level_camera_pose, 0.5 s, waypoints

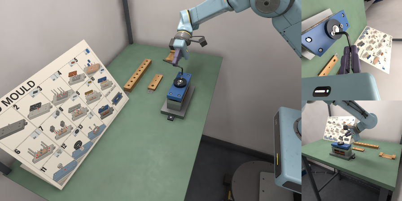R 69 404 599, -36 49 -79, -31 -86 -39, 4. Camera 570, -5 71 70, 100 6 0
R517601400464549421469414461004

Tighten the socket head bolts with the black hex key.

R517602399465548420470413461000
